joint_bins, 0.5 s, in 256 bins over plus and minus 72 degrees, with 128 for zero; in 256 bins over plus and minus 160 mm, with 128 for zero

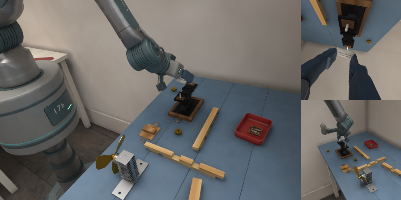R joints 2 47 107 -94 -46 39, 627 161 967, 28 71 -65, -91 42 6, 39. Torso joints 278. Base. Camera 733 -509 1340, -28 77 -58, 96 25 -12

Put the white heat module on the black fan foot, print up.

126 134 120 117 129 129 93 128 128 128 128
